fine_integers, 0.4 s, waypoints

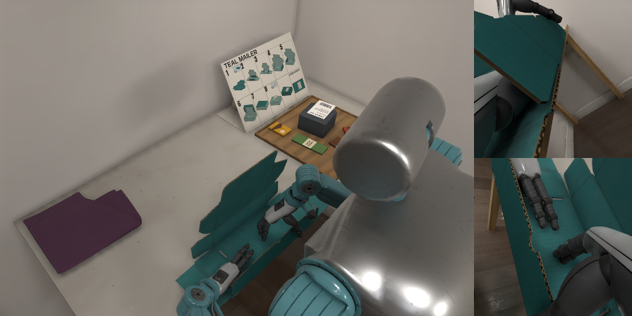R 324 -99 853, -25 -7 -96, 77 59 -25, 96, tips 16 -7 124, 21 106 124, 4 106 125. L 359 77 768, 9 -40 -91, -17 90 -41, 30, tips 56 -104 74, 27 -144 97, 4 -154 102. Base. Camera -54 513 1818, 50 -54 -67, -73 -68 0
32441,-9929,85280,-13186,-26188,2640,9600,1555,-701,12351,2136,10554,12429,439,10593,12514,35945,7689,76791,-2842,30087,-6361,2978,5569,-10377,7433,2662,-14352,9676,446,-15360,10175,0,0,0

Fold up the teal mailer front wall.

32179,-10052,84297,-12874,-25869,3145,9600,1553,-601,12350,2162,10578,12428,504,11188,12513,35712,8561,80220,-2762,30661,-4664,666,5557,-10325,7451,2384,-12599,11063,642,-12426,12471,-1,-47,0
